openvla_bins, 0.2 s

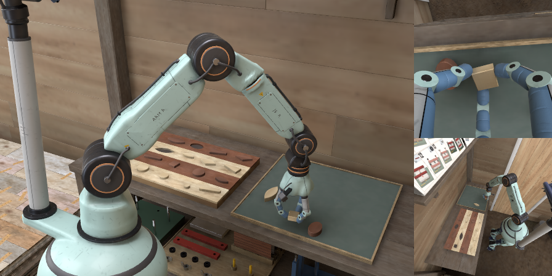R 261 226 1340, 3 88 48, -41 -42 81, 33, tips 0 -24 146, 22 12 146, -21 12 147. Base. Camera 904, -3 -88 -48

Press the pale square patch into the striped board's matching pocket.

108 112 143 128 131 129 33 128 128 128 128 128 128 128 128 128 128 128 128
